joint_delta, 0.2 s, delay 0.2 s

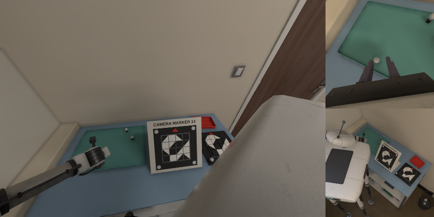R joints -61 107 113 134 -45 -57 -94, 710 7 80, 59 2 -81, 3 -100 0, 35. Torso joints 658. Base. Head -40 37. Camera 236 -56 664, 61 -52 -60, -65 -76 0

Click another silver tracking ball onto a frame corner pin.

R480492526468529574561500
